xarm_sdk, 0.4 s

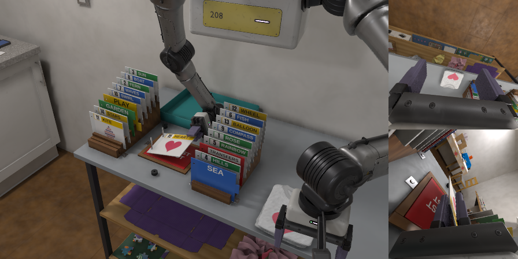R -73 -208 78, 99 -12 -10, 5 -31 95, 13. L 536 289 387, 0 0 -100, 0 -100 0, 94. Base. Camera 1016 275 943, -75 -33 -57, -40 92 0
right.set_servo_cartesian([-73.2, -207.5, 77.9, 95.9, -17.5, 81.1])
right.set_gripper_position(115)
left.set_servo_cartesian([535.8, 289.4, 386.6, -180.0, 0.0, 0.0])
left.set_gripper_position(850)
base.move(0.0, 0.0, 0.0)

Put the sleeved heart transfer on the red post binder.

right.set_servo_cartesian([-73.2, -205.3, 77.9, 95.8, -17.4, 81.2])
right.set_gripper_position(164)
base.move(0.0, -0.2, 0.0)
